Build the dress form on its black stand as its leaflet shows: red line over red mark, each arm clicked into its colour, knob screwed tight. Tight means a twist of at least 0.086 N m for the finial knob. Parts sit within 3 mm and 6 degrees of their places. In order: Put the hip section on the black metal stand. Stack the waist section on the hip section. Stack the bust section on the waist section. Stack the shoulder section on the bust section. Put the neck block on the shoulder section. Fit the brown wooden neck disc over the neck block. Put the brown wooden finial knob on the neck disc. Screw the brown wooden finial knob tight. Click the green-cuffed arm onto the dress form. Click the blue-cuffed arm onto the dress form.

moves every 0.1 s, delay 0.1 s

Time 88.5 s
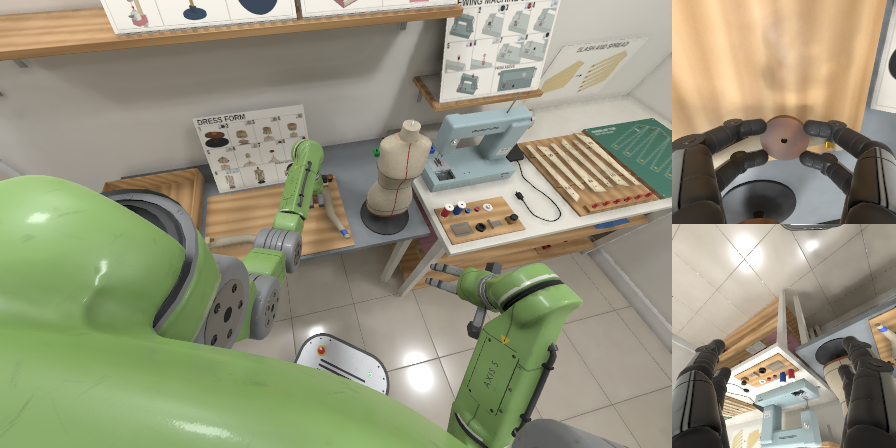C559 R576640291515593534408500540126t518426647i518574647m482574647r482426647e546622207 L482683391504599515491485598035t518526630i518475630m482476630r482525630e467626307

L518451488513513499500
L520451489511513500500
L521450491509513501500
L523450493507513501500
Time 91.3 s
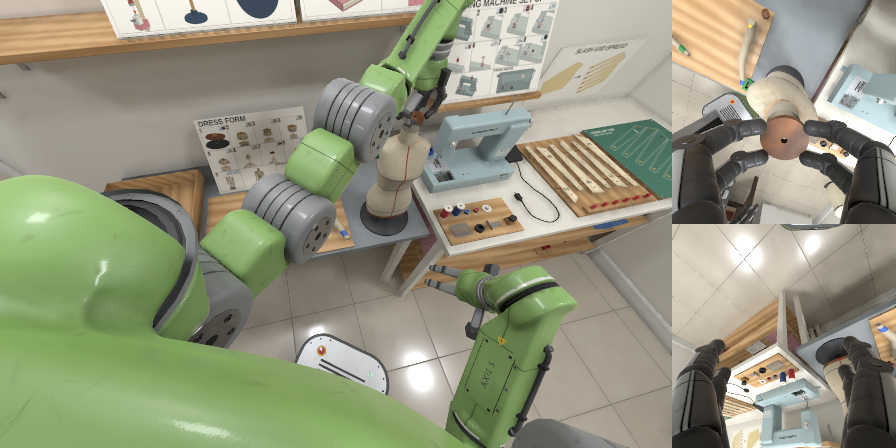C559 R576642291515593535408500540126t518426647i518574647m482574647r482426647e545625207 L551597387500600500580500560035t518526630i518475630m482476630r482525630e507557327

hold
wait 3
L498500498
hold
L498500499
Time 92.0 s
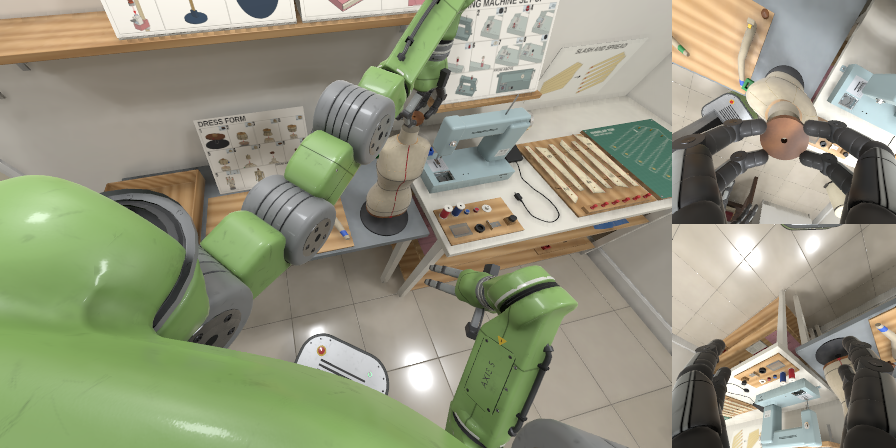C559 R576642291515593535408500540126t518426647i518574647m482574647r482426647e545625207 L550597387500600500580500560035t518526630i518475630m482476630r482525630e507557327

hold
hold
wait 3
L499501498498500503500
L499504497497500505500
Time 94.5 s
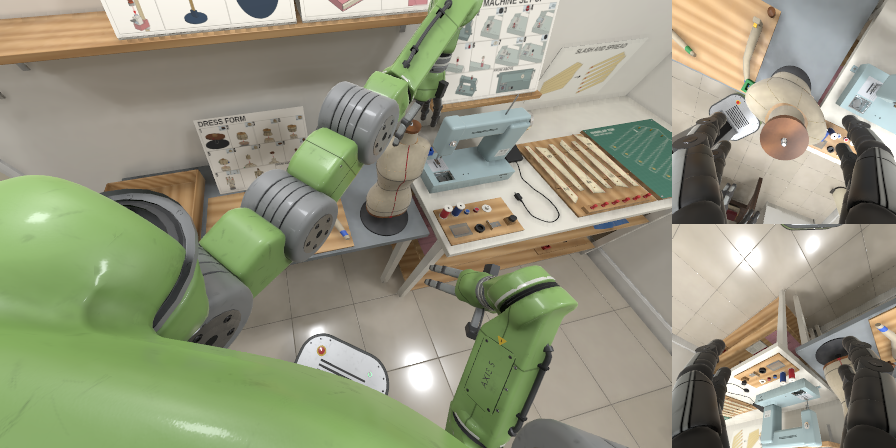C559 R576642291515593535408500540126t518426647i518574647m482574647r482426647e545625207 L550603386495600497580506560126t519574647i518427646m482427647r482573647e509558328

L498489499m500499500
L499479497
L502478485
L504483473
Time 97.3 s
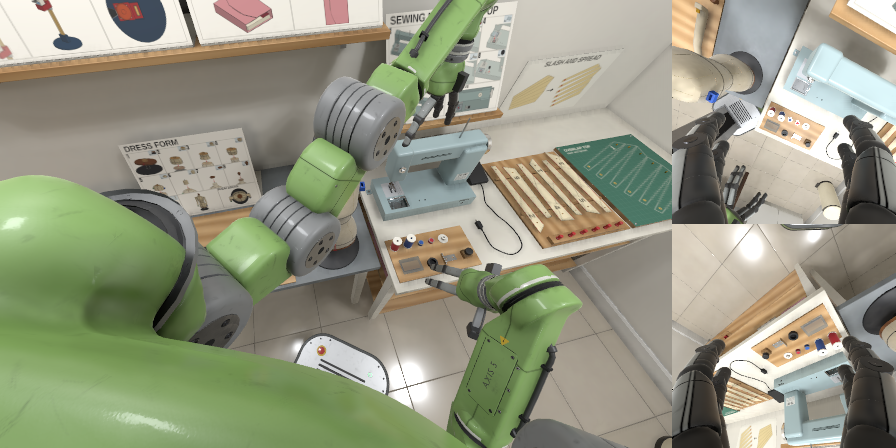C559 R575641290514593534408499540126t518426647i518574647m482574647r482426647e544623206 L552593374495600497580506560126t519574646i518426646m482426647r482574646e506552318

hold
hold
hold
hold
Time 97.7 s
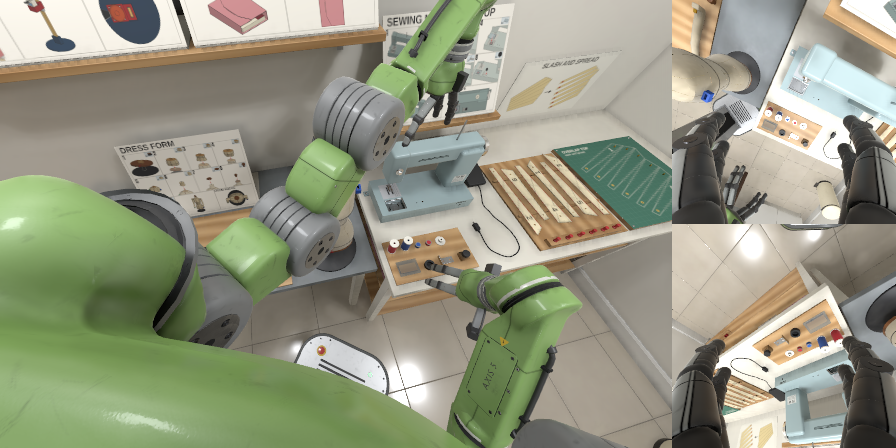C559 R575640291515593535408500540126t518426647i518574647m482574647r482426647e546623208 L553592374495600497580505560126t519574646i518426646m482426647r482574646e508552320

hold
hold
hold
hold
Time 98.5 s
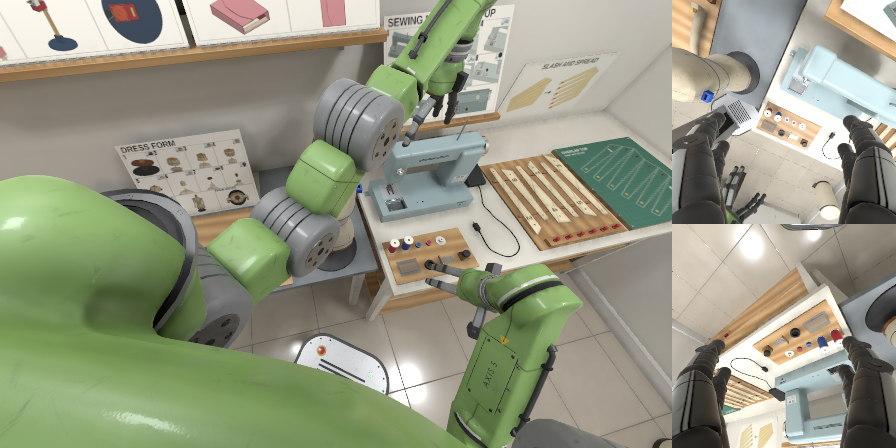C559 R576640291515593535408500540126t518426647i518574647m482574647r482426647e545623208 L551592375497600500578503562126t519574646i518426646m482426647r482574647e506554318

L460494504515481488500t500489500i500512500m500511500r500488500
L455496504514479487500t500491500i500512500m500511500r500489500
L453500504511478487500t500494500i500512500m500511500r500489500
L452507505508476488500t500495500i500512500m500511500r500489500
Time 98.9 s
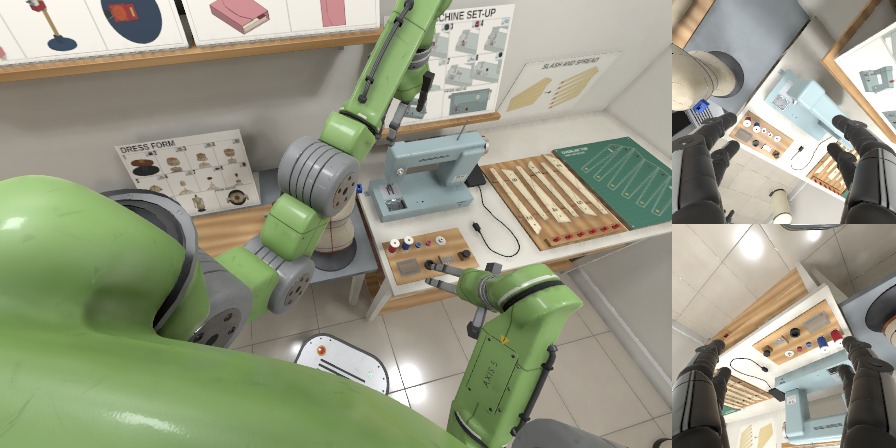C559 R576640291514593535408500540126t518426647i518574647m482574647r482426647e545623208 L536590377511597522558476578104t519560647i518441647m482439647r482560647e492571309

L451513507505475489500t500495500i500512500m500511500r500489500
L451519508502474491500t500494500i500512500m500511500r500489500
L452523507499474493500t500492500i500512500m500511500r500488500
L454526506497474494500t500491500i500512500m500511500r500488500
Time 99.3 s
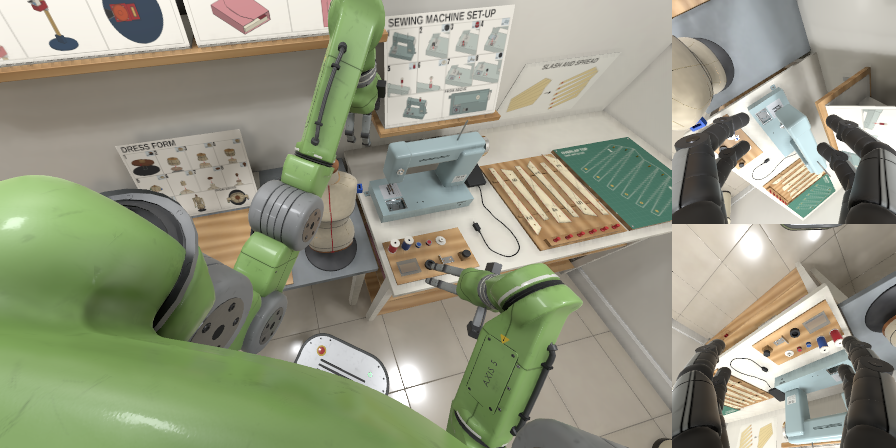C559 R576640291514593535408500540126t518426647i518574647m482574647r482426647e546623208 L516595381517592536521461590083t519554647i518455647m482453647r482547647e479585303

L456528506497475495500t500491500i500512500m500512500r500488500
L457531506497475494500t500491500i500512500m500512500r500488500
L458532506498475494500t500491500i500512500m500512500r500488500
L459533506498475494500t500489500i500505500m500512500r500489500
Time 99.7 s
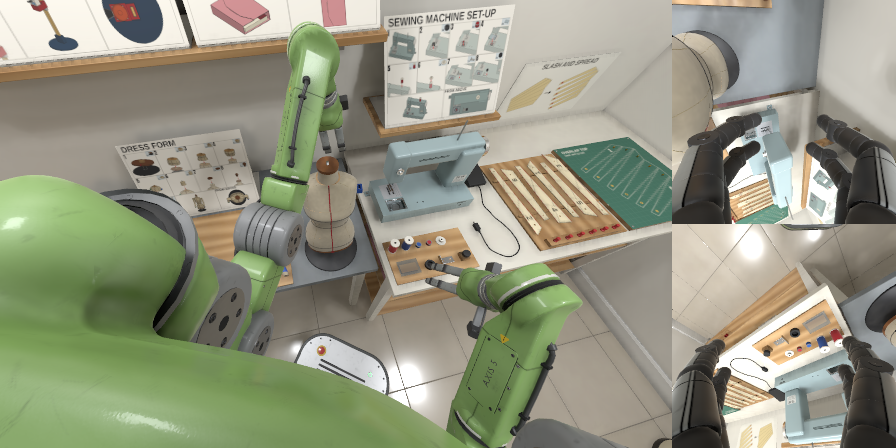C559 R576640291515593535408500540126t518426647i518574647m482574647r482426647e546623208 L496608384512592538482465592058t519543647i518469647m482466647r482533647e471593299

L460534505498475494500t500488500i500505500m500506500r500494500
L461535505498475494500t500488500m500505500r500496500
L463536505498475494500t500499499i500503499m500503499r500497499
L464538505497475494500t500496499i500509498m500509498r500491498
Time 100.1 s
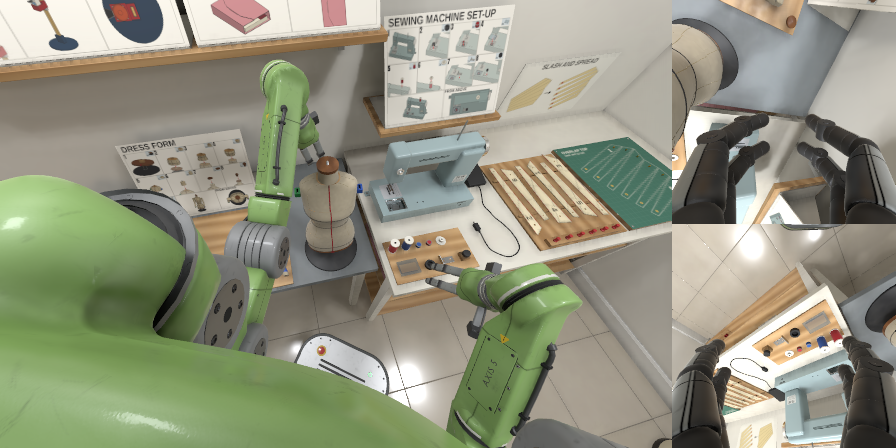C559 R576640291515593535408500540126t518426647i518574647m482574647r482426647e546623208 L479623387507592538446471579037t519529647i518476647m482476647r482524647e465601296

L465539505496475494500t500495500i500501500m500501500r500499500
L467540505495475493500t500495499i500503499m500503499r500497499
L468541505494474493500t500500501i500496501m500496501r500504501
L470542505492474494500t500499500i500499500m500499500r500501500
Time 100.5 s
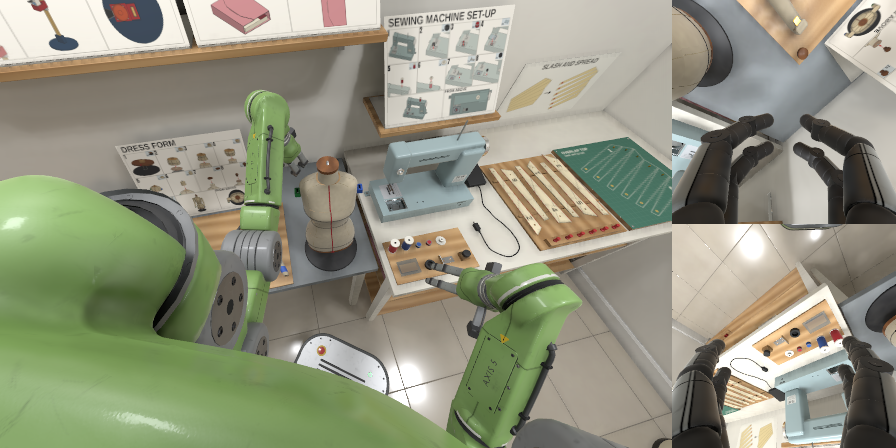C559 R576640292515593535408500540126t518426647i518574647m482574647r482426647e546623208 L463640389502594533418483554028t519524646i518480646m482480646r482520646e461606296

L471543504490475495500i500497501m500497501r500503501
L472543504489475495500
L473543505489474496500
L474544505489474497500
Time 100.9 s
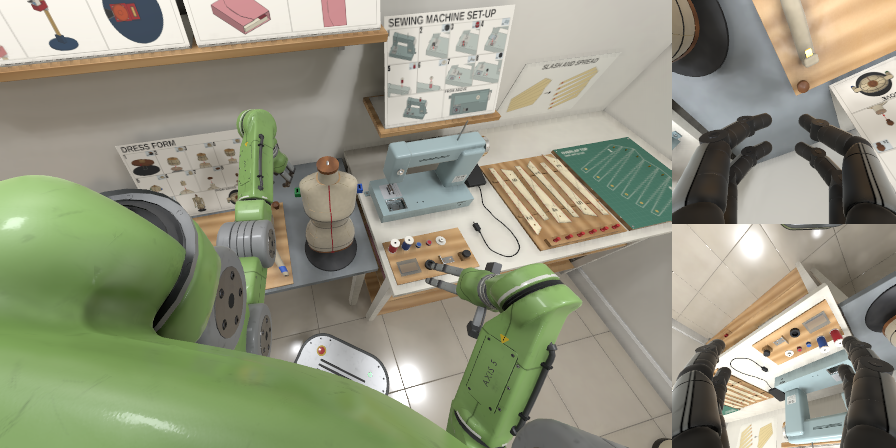C559 R576640291515593535408500540126t518426647i518574647m482574647r482426647e546623208 L450660391501598519402497520029t519523646i518478646m482478647r482522647e457607303

L475543504489475498500
L479538503491480499500
L486531502494486500500
L494520500497493501500
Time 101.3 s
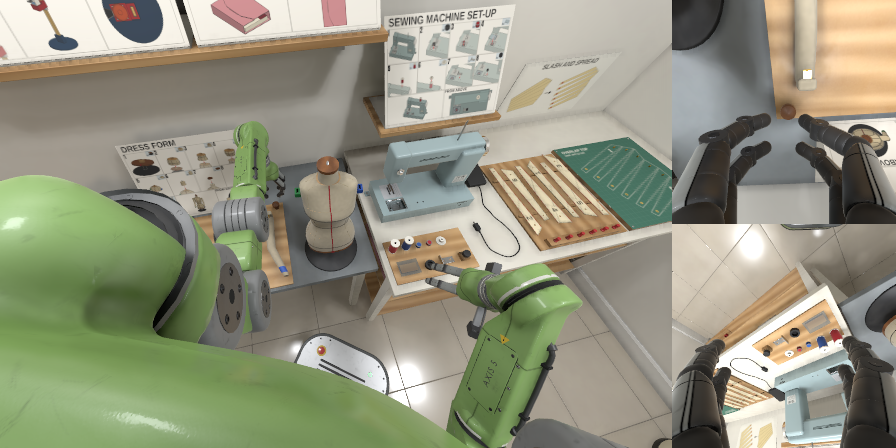C559 R576640291515593535408500540126t518426647i518574647m482574647r482426647e546623208 L440678393501600503401501485029t519523646i518478646m482478647r482522647e452606315

L499509499500498501500
hold
hold
hold
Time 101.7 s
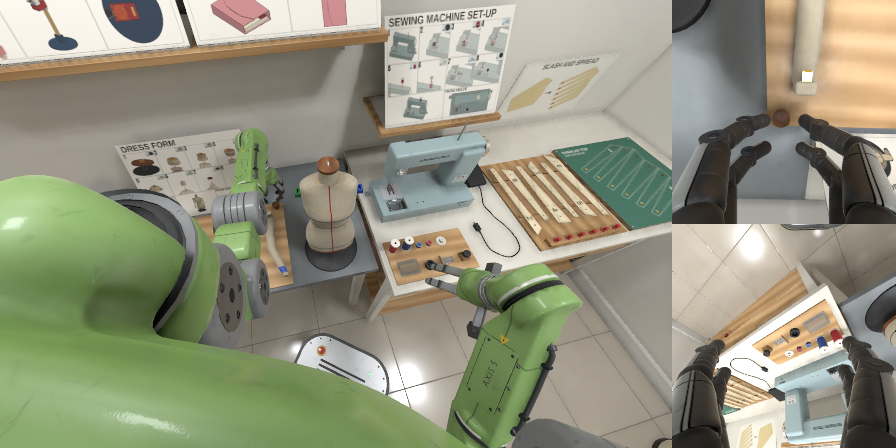C559 R576640291515593534408500540126t518426647i518574647m482574647r482426647e546623208 L438685393500600500402500478029t519523646i518478646m482478647r482522647e451607318

Le500518499
hold
hold
L501499499
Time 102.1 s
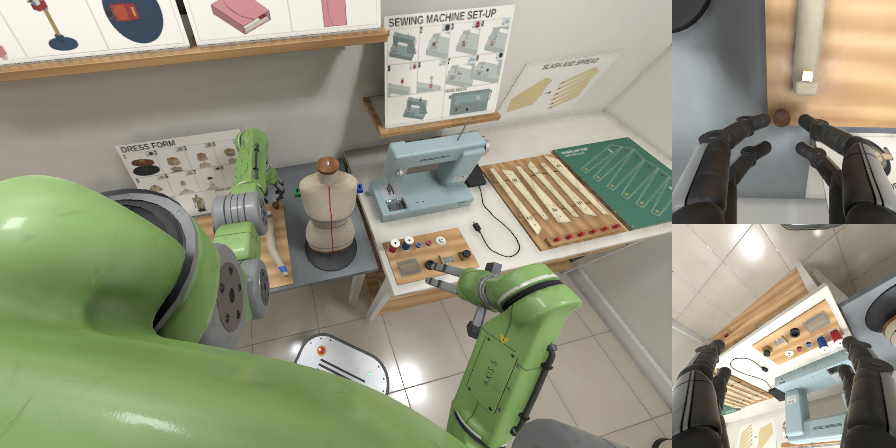C559 R576640291515593534408500540126t518426647i518574647m482574647r482426647e546623208 L438685393500600500402500478029t519523646i518478646m482478647r482522647e451607318

hold
L501505500
Re500499501 L503515502e500509505
L503522502
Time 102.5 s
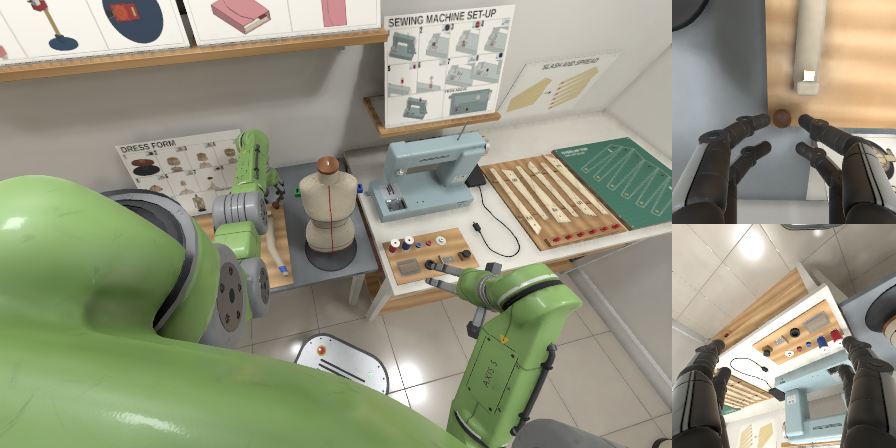C559 R576640291515593535408500540126t518426647i518574647m482574647r482426647e546623208 L438686394500600500402500478029t519523646i518478646m482478647r482522647e451607319

L502525501
L501521500
L500516498
L500509498
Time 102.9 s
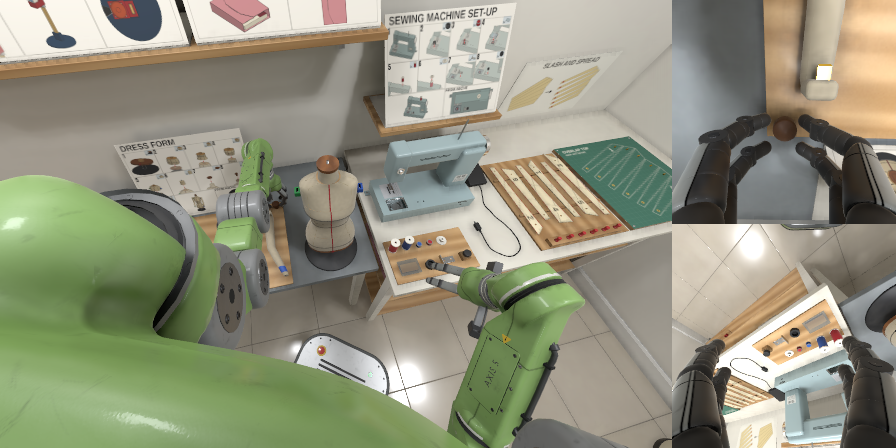C559 R576639291515593534408500540126t518426647i518574647m482574647r482426647e546622207 L439696394500600500402500478029t519523646i518478646m482478647r482522647e451609321

hold
hold
hold
Lt500496500i500505500m500506500r500495500
hold
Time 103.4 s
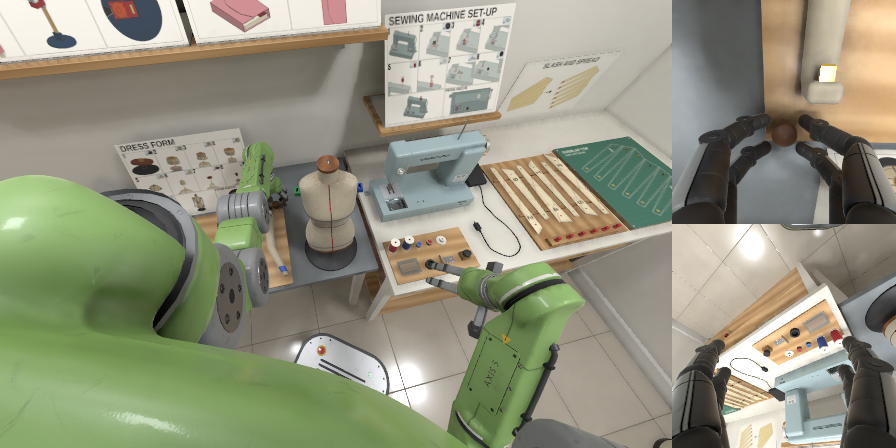C559 R576639291515593534408500540126t518426647i518574647m482574647r482426647e546622208 L439697394500600500402500478029t519523646i518478647m482478647r482522647e451610322

Lt500496500i500505500r500495500
Lt500496500i500505500m500506500r500495500
Lt500496500i500505500m500506500r500495500
Lt500496500i500505500m500506500r500495500
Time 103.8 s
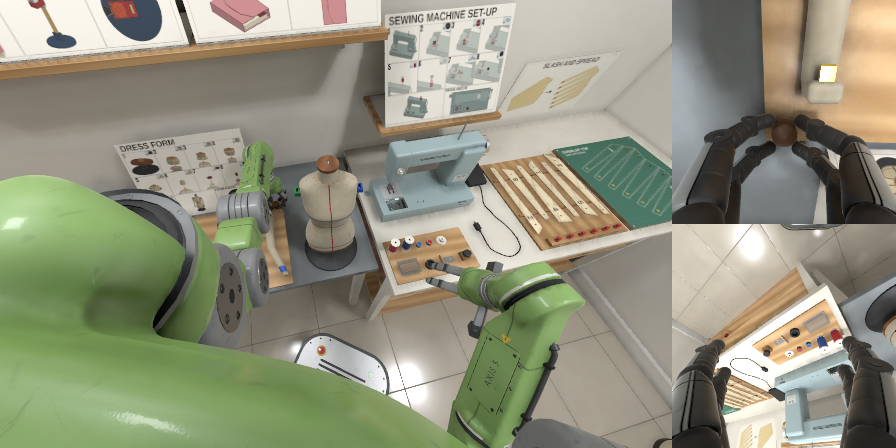C559 R576639291515593534408500540126t518426647i518574647m482574647r482426647e546622208 L439697394500600500402500478020t519518646i518483647m482484647r482517647e451610321

Lt500496500i500505500m500506500r500495500
Lt500496500i500505500m500506500r500495500
Lt500496500i500505500m500506500r500495500
Lt500500501i500501500m500506500r500494500
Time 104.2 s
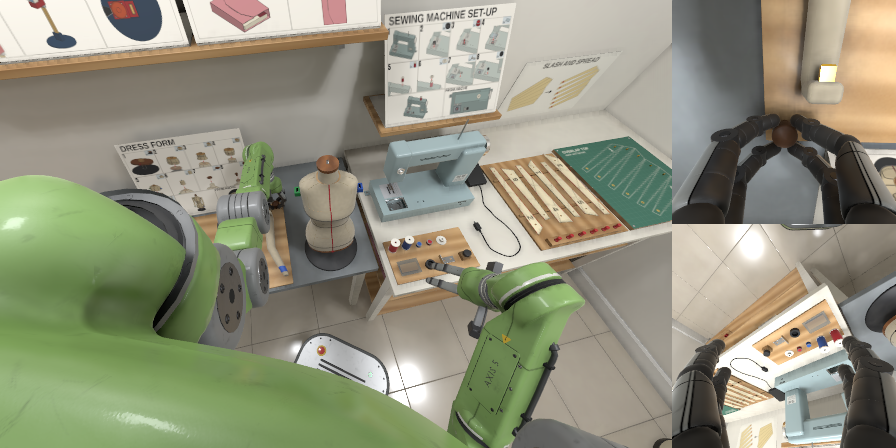C559 R576639291515593534408500540126t518426647i518574647m482574647r482426647e546622208 L439697394500600500402500478010t519514646i518488647m482490647r482511647e451610322

Lt500501500r500494499
Lt500496498i500506497m500507496r500494497
Lt500491496i500514494m500513493r500488494
Lt500489496i500516493m500514492r500487493
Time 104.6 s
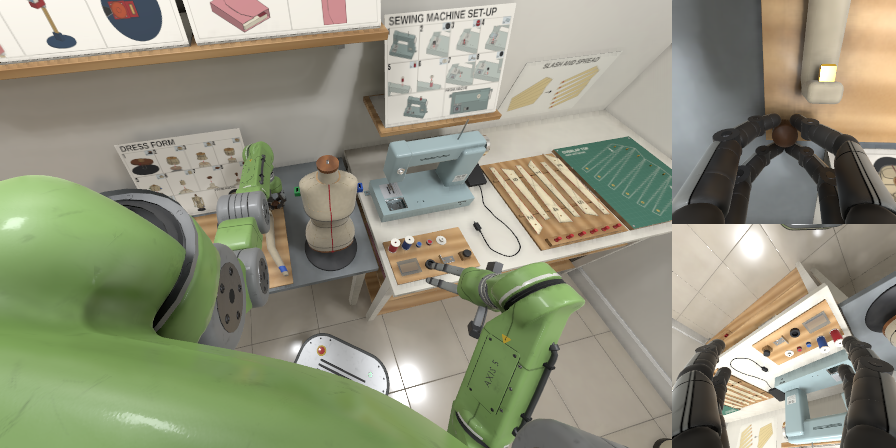C559 R576639291515593534408500540126t518426647i518574647m482574647r482426647e546622208 L439697394500600500402500478008t519513647i518489647m482494648r482508647e451610322

Lm500513493r500486493
Li500513494m500514493
Lt499493497i500513494r500485493
Lt499493497m500515493
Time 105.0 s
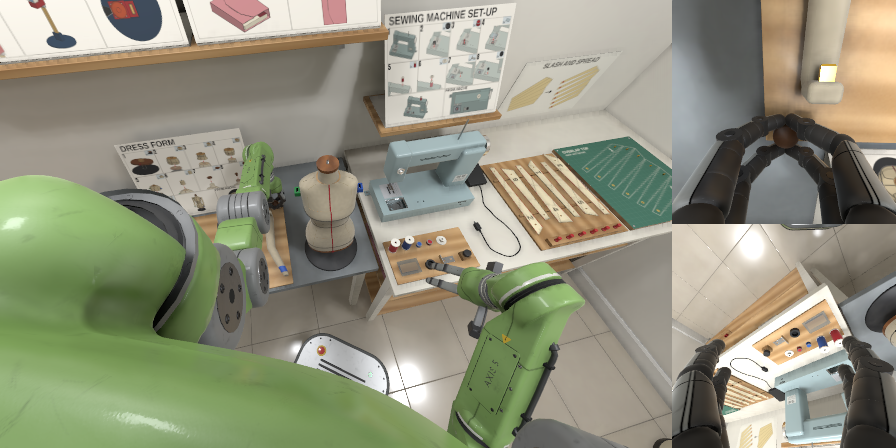C559 R576639291515593534408500540126t518426647i518574647m482574647r482426647e546622208 L439697394500600500402500478000t520508645i518494645m482496646r482507646e451610321

Li500513494
Lm500515492r500484492
Lt499492497i500514494m500516492r500483492
L502499500t499492496i500515493
Lt499491496m500517491r500482491
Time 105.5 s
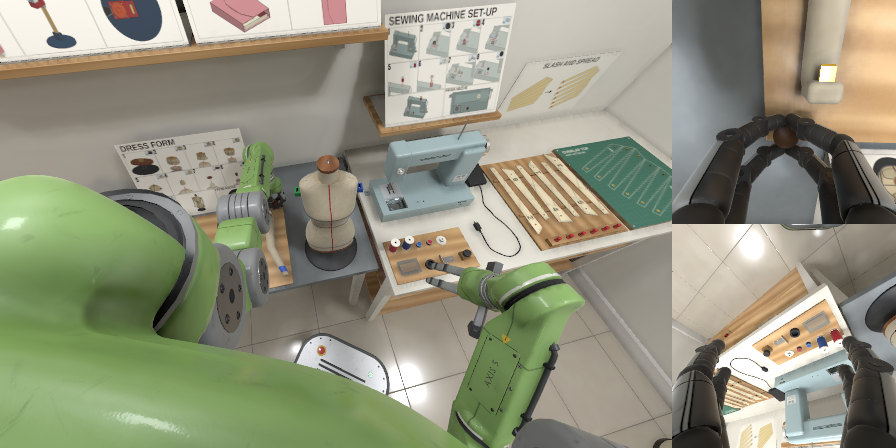C559 R576639291515593534408500540126t518426647i518574647m482574647r482426647e546622208 L439697394500600500402500478000t520508645i518494645m482496646r482508646e451610321

Li500516492
Lm500518491r500481491
Lt499491496
L501498499t499490495i500517491m500519490r500480490
R501495499e500496501 L501494499e501496500
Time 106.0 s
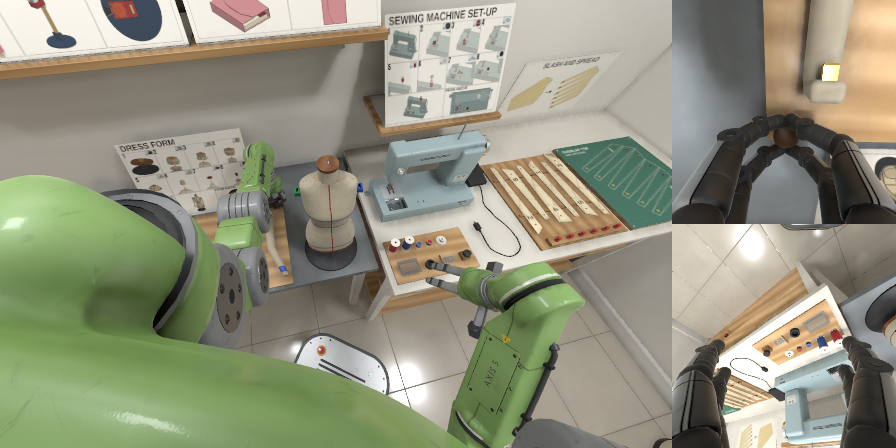C559 R576639291515593534408500540126t518426647i518574647m482574647r482426647e546622208 L439697394500600500402500478000t520507645i518494645m482496646r482508647e451610322

R501488499e500490502 L501487499e501491499
R500481498e501485503 L500480499e500487499
R500481498e501484502 L500480498e500485500
R500484499e500484501 L500483498e500484501
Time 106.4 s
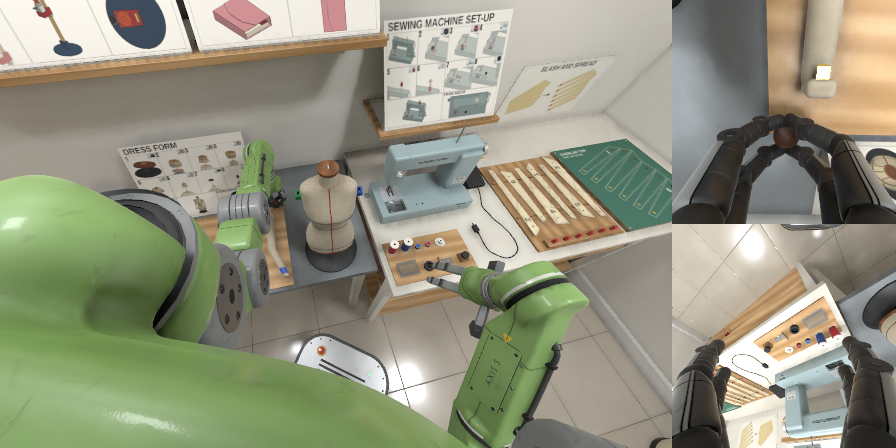C559 R576638291515593535408500540126t518426647i518574647m482574647r482426647e546623208 L439696394500600500402500478000t520507645i518494645m482496646r482508647e451611321

R501485499e500484501 L500483499e500483501
R501484499e500484501 L500482499e500483501
R500484499e500484500 L501483499e500483501
R500484498e500484500 L501483499e500484501
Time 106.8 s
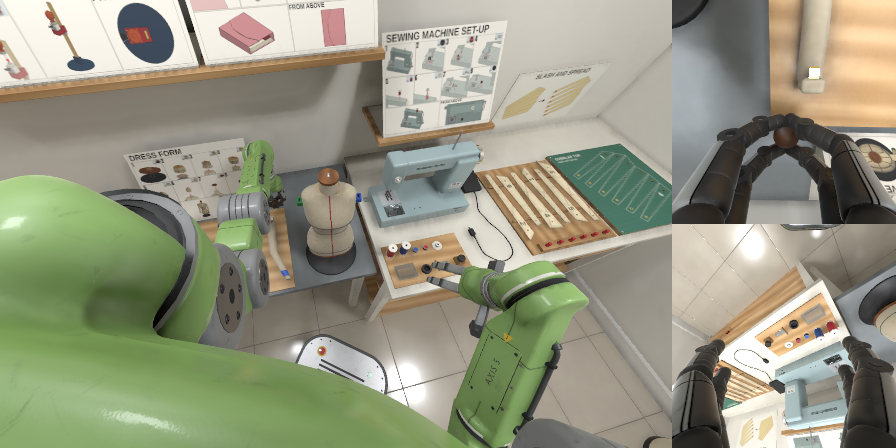C559 R576638291515593534408500540126t518426647i518574647m482574647r482426647e546623208 L439696394500600500402500478000t520507645i518494645m482496646r482508647e451612321

R500484498e500485500 L501483499e500484501
R501489498e499486499 L500488499e500485502
Re499492498 Le500490502
hold
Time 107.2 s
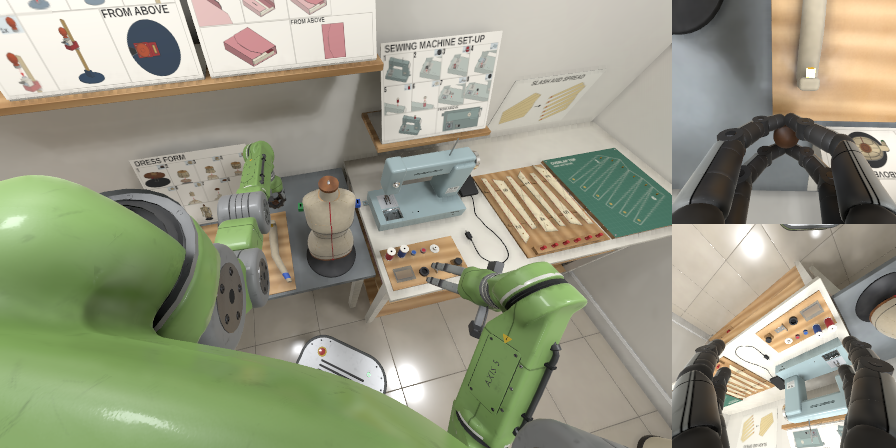C559 R576639291515593534408500540126t518426647i518574647m482574647r482426647e546623208 L439697395500600500402500478000t520507645i518494645m482496646r482508647e451611322

R500499499
hold
hold
L502499492
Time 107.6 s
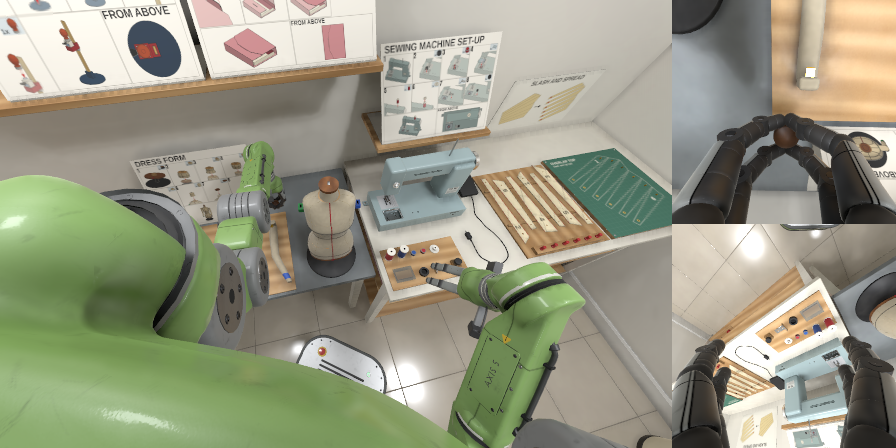C559 R576639291515593534408500540126t518426647i518574647m482574647r482426647e546622207 L439697394500600500402500478000t520507645i518494645m482496646r482508647e451610322

L504499485
L505499479
L506498476
L505498477
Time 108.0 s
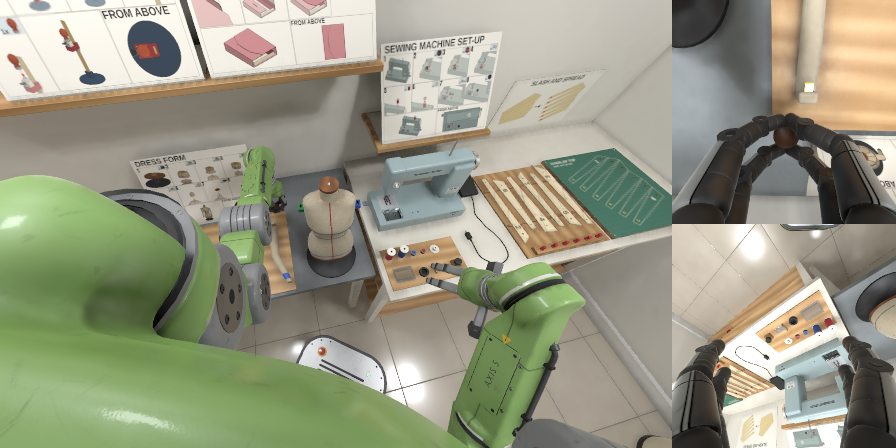C559 R576639291515593534408500540126t518426647i518574647m482574647r482426647e546622207 L441697388500600500402500478000t520507645i518494645m482496646r482508647e452613315

L504499482
L502499490
hold
hold
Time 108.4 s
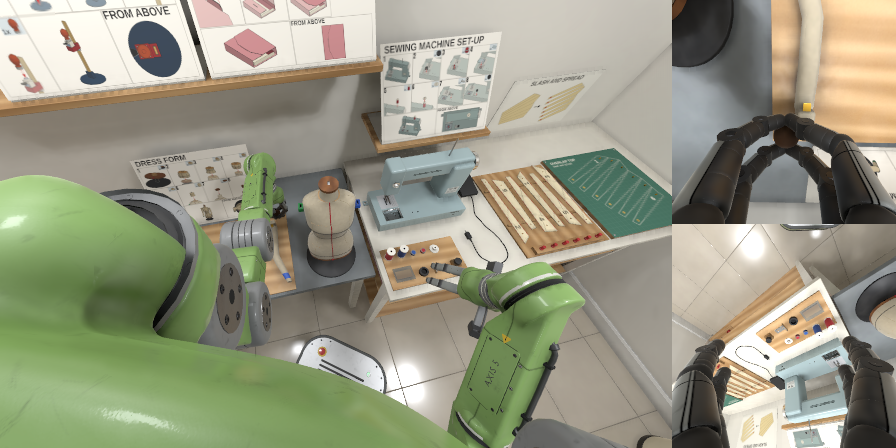C559 R576639291515593534408500540126t518426647i518574647m482574647r482426647e546622208 L442697382500600501402500478000t520507645i518494645m482496646r482508647e453616308

L500500499
hold
hold
hold
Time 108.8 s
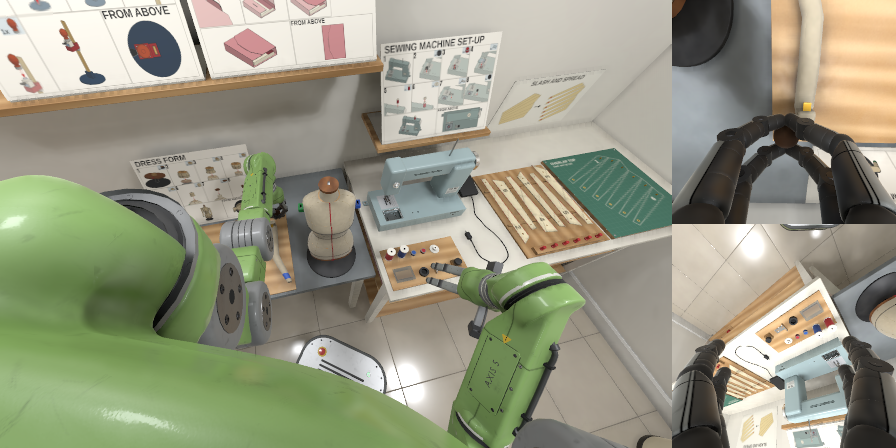C559 R576639291515593534408500540126t518426647i518574647m482574647r482426647e546622208 L442697382500600500402500478000t520507645i518494645m482496646r482508647e453616308

L500499498
hold
hold
hold
B498502502
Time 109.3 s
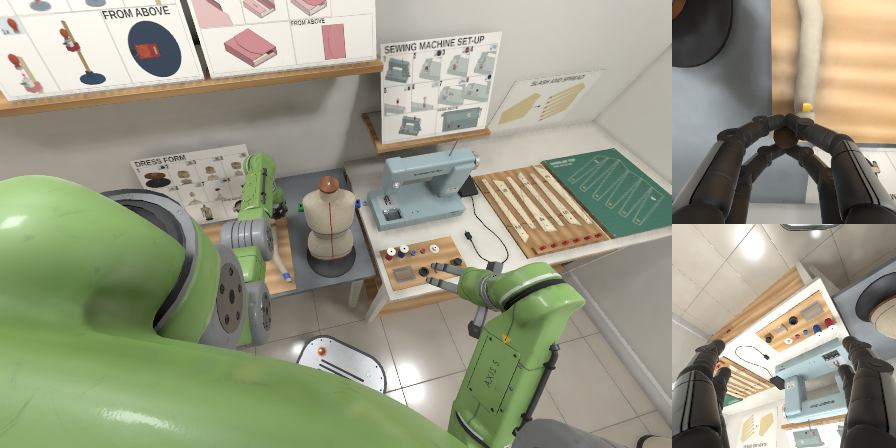C559 R576639291515593534408500540126t518426647i518574647m482574647r482426647e546622208 L442697382500600500402500478000t520507645i518494645m482496646r482508647e453616308

B490508507
B478516515
B467523522
B459529528
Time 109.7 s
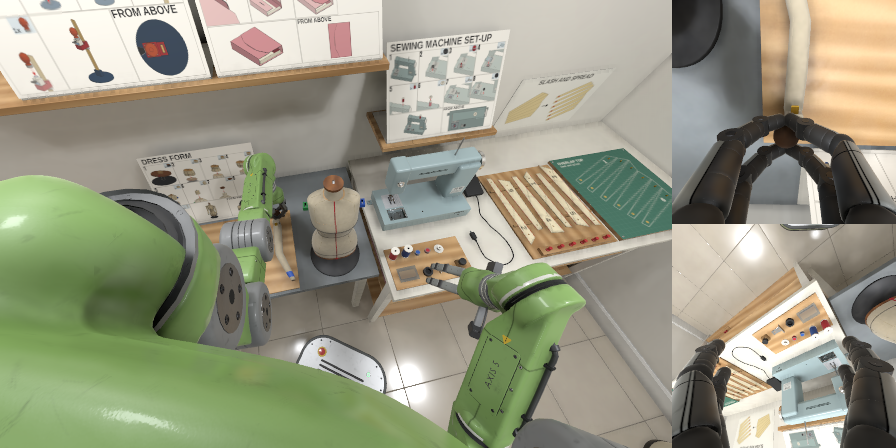C559 R575640290514593534408499540126t518426647i518574647m482574647r482426647e542622205 L440697381499600500402499478000t520507645i518494645m482496646r482508647e450616305

B453533533
B450535535
B450535534
B453533532
